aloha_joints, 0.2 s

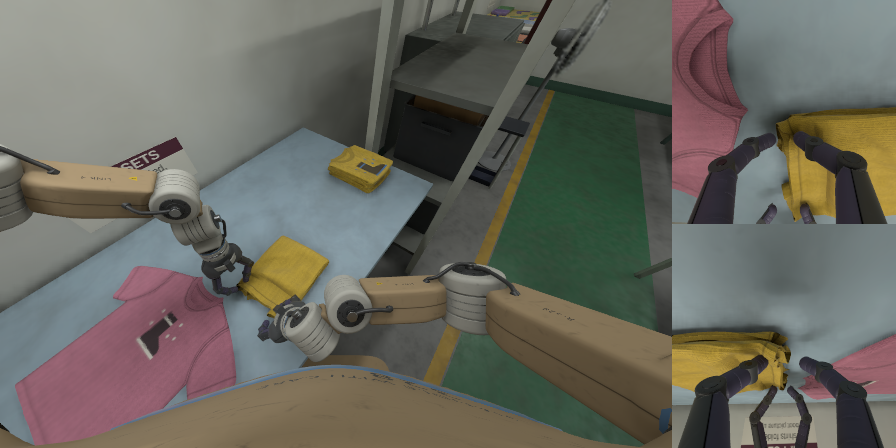R joints 45 -7 -93 91 -37 -60 2, 256 154 39, 33 49 -81, -79 61 5, 35, tips 0 -26 146, 0 26 147. L joints 89 34 -120 101 -60 -2 -62, 337 264 39, -9 -4 -100, 80 -60 -5, 19, tips 0 19 145, 0 -17 145. Torso joints 557. Base. Head 0 52. Camera 93 2 619, 61 0 -79, 0 -100 0
[1.551, 0.594, -2.097, 1.759, -1.043, -0.028, -1.079, 0.15, 0.000, 0.019, 0.145, 0.000, -0.017, 0.145, 0.782, -0.124, -1.628, 1.582, -0.646, -1.049, 0.028, 0.28, 0.000, -0.026, 0.146, 0.000, 0.026, 0.147, 0.557, 0.000, 0.000, 0.000, 0.001, 0.908]

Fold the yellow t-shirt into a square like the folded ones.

[1.557, 0.561, -2.101, 1.724, -1.083, 0.024, -1.074, 0.19, 0.000, 0.023, 0.145, 0.000, -0.022, 0.146, 0.769, -0.110, -1.593, 1.588, -0.666, -1.008, 0.039, 0.29, 0.000, -0.027, 0.146, 0.000, 0.026, 0.147, 0.557, 0.000, 0.000, 0.000, 0.001, 0.908]
